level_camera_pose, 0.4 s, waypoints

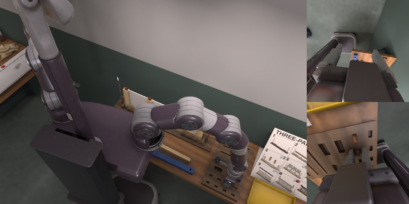R 355 1233 463, 0 100 0, -49 0 -87, 25. L -492 1072 890, 0 100 -1, 49 1 87, 94. Base. Camera 1276, -1 78 62, 100 2 0
R589808366500600500451500413025 L377768473500600499549501587094 B500500500

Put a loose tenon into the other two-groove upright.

R589808365500600500451500413000
